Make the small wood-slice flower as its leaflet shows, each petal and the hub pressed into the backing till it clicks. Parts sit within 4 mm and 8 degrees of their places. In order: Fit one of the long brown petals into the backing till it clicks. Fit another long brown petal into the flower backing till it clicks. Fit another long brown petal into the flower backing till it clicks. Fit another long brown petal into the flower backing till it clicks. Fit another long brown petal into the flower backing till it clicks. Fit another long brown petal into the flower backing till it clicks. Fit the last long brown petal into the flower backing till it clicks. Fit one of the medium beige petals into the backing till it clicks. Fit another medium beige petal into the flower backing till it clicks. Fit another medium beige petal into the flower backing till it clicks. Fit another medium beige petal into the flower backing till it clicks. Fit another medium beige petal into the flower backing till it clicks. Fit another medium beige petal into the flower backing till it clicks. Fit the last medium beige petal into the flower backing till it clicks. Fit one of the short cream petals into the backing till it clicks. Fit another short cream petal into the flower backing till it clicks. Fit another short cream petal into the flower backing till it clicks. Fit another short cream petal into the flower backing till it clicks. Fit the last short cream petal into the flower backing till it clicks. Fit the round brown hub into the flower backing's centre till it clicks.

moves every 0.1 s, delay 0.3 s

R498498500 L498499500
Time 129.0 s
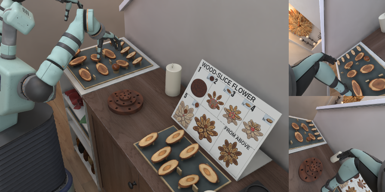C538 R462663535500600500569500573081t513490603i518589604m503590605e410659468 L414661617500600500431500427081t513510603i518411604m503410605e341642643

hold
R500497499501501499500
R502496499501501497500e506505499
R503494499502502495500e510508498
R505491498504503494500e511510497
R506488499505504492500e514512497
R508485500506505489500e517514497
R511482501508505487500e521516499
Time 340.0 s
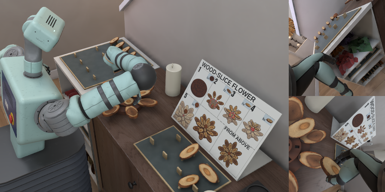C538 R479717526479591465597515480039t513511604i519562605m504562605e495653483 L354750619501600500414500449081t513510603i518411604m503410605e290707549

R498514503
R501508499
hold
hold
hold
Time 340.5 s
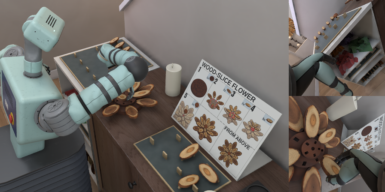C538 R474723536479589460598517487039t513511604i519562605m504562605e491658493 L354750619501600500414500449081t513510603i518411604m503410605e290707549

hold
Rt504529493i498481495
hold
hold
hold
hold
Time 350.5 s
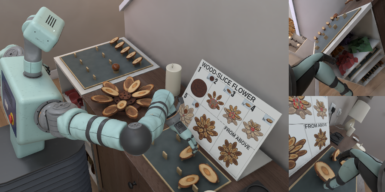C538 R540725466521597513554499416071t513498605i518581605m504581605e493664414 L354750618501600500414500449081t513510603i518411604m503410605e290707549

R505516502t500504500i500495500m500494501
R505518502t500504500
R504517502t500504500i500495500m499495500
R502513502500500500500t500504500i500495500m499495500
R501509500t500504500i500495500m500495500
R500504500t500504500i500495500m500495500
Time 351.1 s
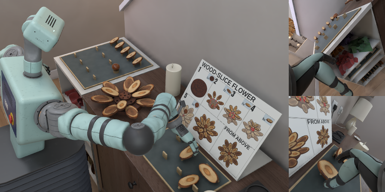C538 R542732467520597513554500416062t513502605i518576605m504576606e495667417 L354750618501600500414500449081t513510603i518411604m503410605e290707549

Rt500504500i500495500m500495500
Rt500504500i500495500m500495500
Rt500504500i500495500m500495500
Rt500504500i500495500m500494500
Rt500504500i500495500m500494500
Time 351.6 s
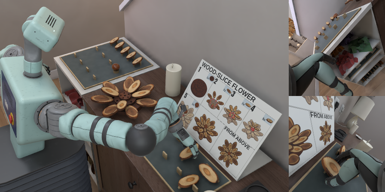C538 R543736468520597512554500416049t513507605i518569605m503568606e496669417 L354750618501600500414501449081t513510603i518411604m503410605e290707549

Rt500499500i500495500m500499500
Rt500504500i500497500m500498499
Rt501516498i499492498m500495498
Rt502527494i499486496m500492497
Rt502529493i499484495m500491497
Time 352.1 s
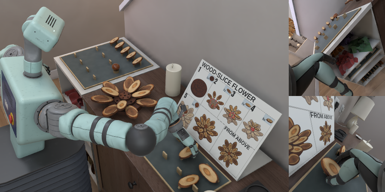C538 R543736468520597513554500416042t513508605i518563606m503563606e496669417 L354750618501600500414501449081t513510603i518411604m503410605e290707549

Rt502529493i500482495m501489497
Rm501488497
hold
R499497499
R499489499
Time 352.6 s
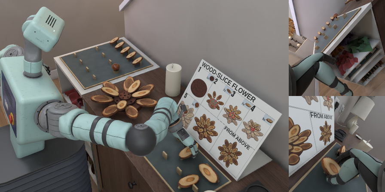C538 R543736468520597513554500416039t513512605i518562605m503563605e496669417 L354750618501600500414500449081t513510603i518411604m503410605e290707549

R499480500
R498470500
R495463501500502500500
R482465505501506500500
R467472509502511500500
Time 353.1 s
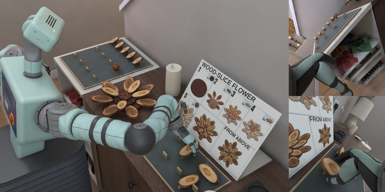C538 R543730468520597513554500416039t513511605i518562605m504563605e495665416 L354750618501600500414500449081t513510603i518411604m503410605e290707549

R457483512503515499500
R452494514503516499500e505488517
R451499515503517499500e507486524
R450499515503518499500e507485526
R449499514502517499500e508488530
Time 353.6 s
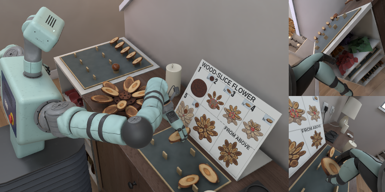C538 R527716473524596513538503407039t513511605i519562605m504562605e494658420 L354750618501600500414500449081t513510603i518411604m503410605e290707549

R449499514502517500500e509493530
R451499515503517499500e509496533
R454500516502517499500e511506537
R463500522502517499500
R473500529503518498500
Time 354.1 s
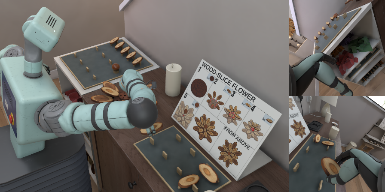C538 R500716481531595509507508401039t513511605i519562605m504562605e499653436 L354750618501600500414500449081t513510603i518411604m503410605e290707549

R485500537503518498500e506511543
R495500542502517498500e501506544
R499500545502517498500e498506543
R500499546502517497500e496510543
R500499546502516497500e494511541
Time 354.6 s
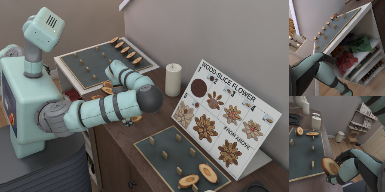C538 R486716497537593502474512404039t513511605i519562605m504562605e503658459 L354750618501600500414500449081t513510603i518411604m503410605e290707549

R501500545502516497500e490505540
R501500545502517496500e486500539
R501501545502517496500
R501505540502514496500
R500510532502511497500
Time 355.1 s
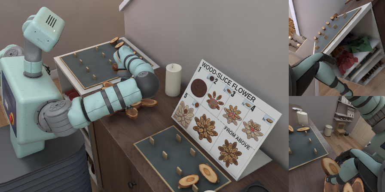C538 R486716522541591490446515417039t513511605i519562605m504562605e498661482 L354750619501600500414500449081t513510603i518411604m503410605e290707549

R500513519501507498500
R500514506501503499500
R500509500
R500503499
hold
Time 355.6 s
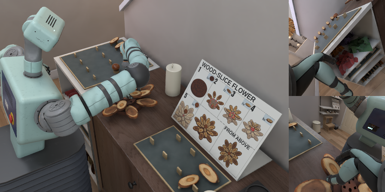C538 R487721539542589482430519431039t513511605i519562605m504562605e492667495 L354750619501600500414500449081t513510603i518411604m503410605e290707549

hold
hold
hold
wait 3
R500498498
R500498497
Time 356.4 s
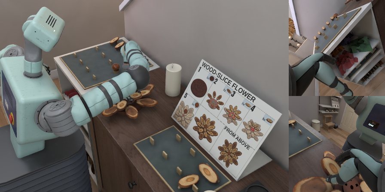C538 R487723539542589483430520431039t513511605i519562605m504562605e492667495 L354750618501600500414500449081t513510603i518411604m503410605e290707549

hold
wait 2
R499505498
R499511497501499500500
R499510497
R500506498
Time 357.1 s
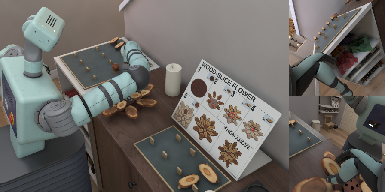C538 R487723539542589483430520431039t513511605i519562605m504562605e493668495 L354750619501600500414501449081t513510603i518411604m503410605e290707549

R499503498
hold
R497499498500499500500
R496499498500498500500
R496499498500497500500
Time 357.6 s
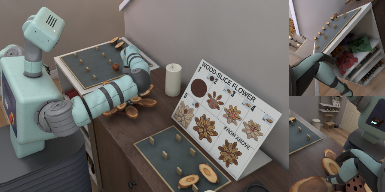C538 R487728538542589484431520431039t513511605i519562605m504562605e493671494 L354750619501600500414500449081t513510603i518411604m503410605e290707549

R498500499500496501500
R501501500497498505500
R503502500495501508500t499529493m500490498
R505502501495504510500
R507503501495504510500
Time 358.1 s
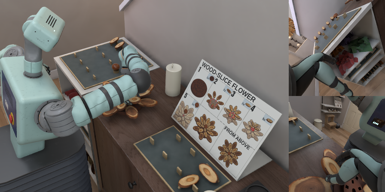C538 R486728538542590485434519427038t515511605i518562605m504562605e493671495 L354750618501600500414500449081t513510603i518411604m503410605e290707549

R506504499497503509500
R503504498499502507500
R501503498
hold
R500499498
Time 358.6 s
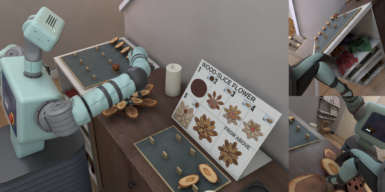C538 R488731539524594475428500431038t513511605i518562605m503562606e491673498 L354750619501600500414500449081t513510603i518411604m503410605e290707549

hold
Rt501522495i499487497m500492497
Rt500508499i500496499m500497499
Rt500499500i500501500m500501500
Rt500499500
Rt500499500i500502500m500502500
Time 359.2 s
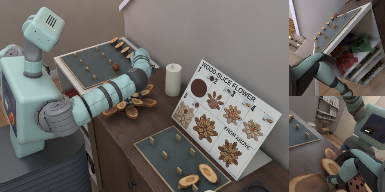C538 R488732539522594475428499431039t512510604i518562605m503563605e491673498 L354750619501600500414501449081t513510603i518411604m503410605e290707549

Rt500498500i500502500m500502500
Rt501496500i500506500m500507500
Rt501495500i500508500m500509500
Rt500498500m500507500
hold
Rt500501500i499501500m500502499
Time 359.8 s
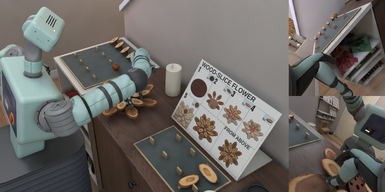C538 R488732539523594475428499431049t512506605i518567605m503568606e491673498 L354750619501600500414500449081t513510603i518411604m503410605e290707549

hold
R499497498
R499494499m500502500
R500491500501499500500
R500489506505498498500
R499489513509497495500m500499500
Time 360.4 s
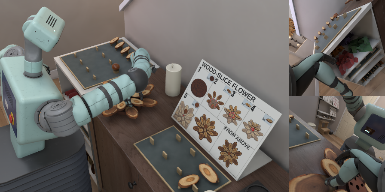C538 R488731539523594475428499431055t513505605i517572605m503573605e491672499 L354750619501600500414500449081t513510603i518411604m503410605e290707549

R499491518511497494500
R499494519512496494500
R499500515512496494500
R498504510511497495500
R499506504507498497500
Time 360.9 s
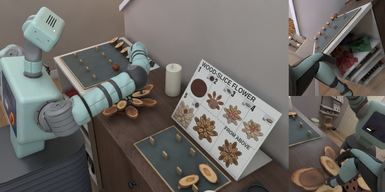C538 R488727546530595490432514428054t513506605i517572605m503573605e490670499 L354750618501600500414501449081t513510603i518411604m503410605e290707549

R500507500
R500507499e500509502
R500510499e501512500
Ri499502501m500501501
Ri499504501m500503501
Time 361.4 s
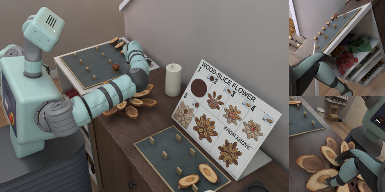C538 R488729551536593503436527428054t513506605i518571605m504572605e491673498 L353750618501600500414501449081t513510603i518411604m503410605e290707549

Ri498505501
Ri498506501m499504501
R503506499t500499500i497508501m499506501
R502494499501500500500t500493500i497515500m499513501
R501482496500501500500i497518499m500516500
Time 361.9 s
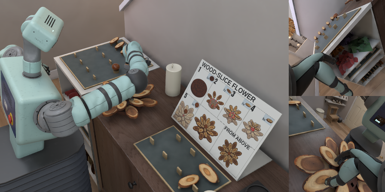C538 R487729551535594501435526428052t513506605i519569605m504570605e491674498 L353750618501600500414501449081t513510603i518411604m503410605e290707549

R504476486500505500500t500494500i499511498m500509499
R509479475500511501500i501500500m500500499
R514487467500515502500i501495501
R518495463499517503500m500497500
R519499463498518503500i501497500
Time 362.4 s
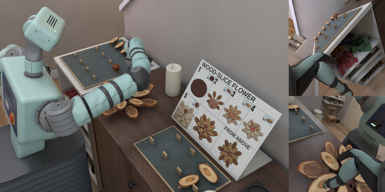C538 R490722545535594498429525434074t513498605i516585605m503584605e494669492 L354750619501600500414501449081t513510603i518411604m503410605e290707549

R519500463498518503500
R518499462499517504500
R518499461499517504500
R519499461499518503500e507508460
R519499462500518503500e505509461
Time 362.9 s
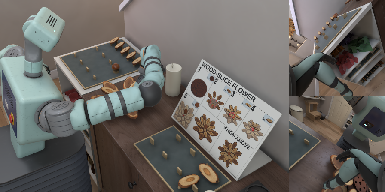C538 R500721525526596486410519460070t513498605i518580605m503581605e504672471 L354750619501600500414501449081t513510603i518411604m503410605e290707549

R519499462500518503500e502506461
R519499462499517503500e500505463
R518499462500517503500
R519499462500518503500
R519498462501518503500
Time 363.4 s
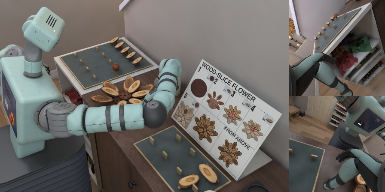C538 R511721503514597479401513493070t513498605i518580605m503581605e506676448 L354750618501600500414501449081t513510603i518411604m503410605e290707549

R518499461501517503500
R518499461501517503500
R519499462501517502500
R518499462501517502500
R518499462501518502500
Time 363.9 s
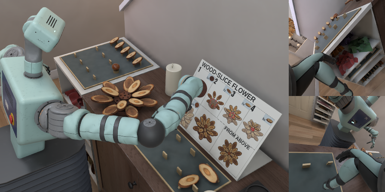C538 R521721482501598479404507528070t513498605i518580605m503581605e502676429 L354750618501600500414501449081t513510603i518411604m503410605e290707549

R518499462502518502500
R518499462502517502500
R518498461502517502500
R518498461502517502500
R518499462502517501500
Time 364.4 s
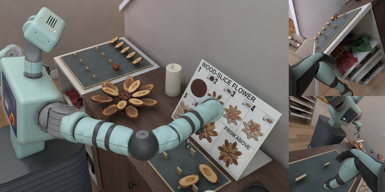C538 R531721461490598484419501559070t513498605i518580605m503581605e497675417 L354749618501600500414501449081t513510603i518411604m503410605e290707549

R517501463502517501500
R514508468501515501500
R511516476501511500500
R506518487
R501515497500501499500
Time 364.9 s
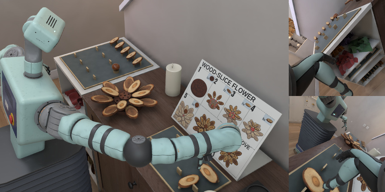C538 R541723440482598493442495582070t513498605i518580605m503581605e494676413 L354749618501600500414501449081t513510603i518411604m503410605e290707549

R499509500
hold
hold
hold
hold
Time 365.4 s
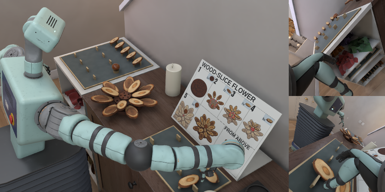C538 R543730437483598495446495584070t513498605i518580605m503581605e495680413 L354749618501600500414501449081t513510603i518411604m503410605e290707549

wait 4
R498498502
hold
hold
hold
R497507500499501501500t500504500i500495500m500495500
R495515500499502502500
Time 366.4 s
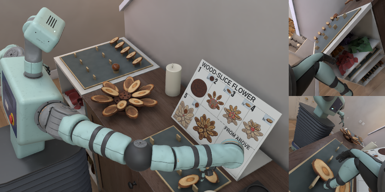C538 R543730438483598495446495584070t513498605i518580605m503581605e495680412 L354749618501600500414500449081t513510603i518411604m503410605e290707549

R494518500t500504500i500495500m500495500
R495517500500501500500t500504500i500495500m500495500
R496513499t500504500i500495500m500495500
R496508500t500504500i500495500m500495500
R497503500t500504500i500495500m500495500
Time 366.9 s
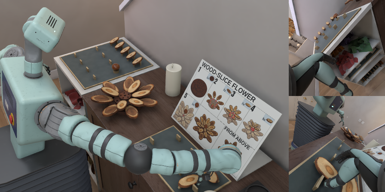C538 R541738438481598494448495585060t513503605i518574605m503575605e494683411 L354749618501600500414500449081t513510603i518411604m503410605e290707549

Rt500504500i500495500m500495500
Rt500504500i500495500m500495500
Rt500504500i500495500m500495500
Rt500504500i500495500m500495500
Rt500499500i500498500m500495500
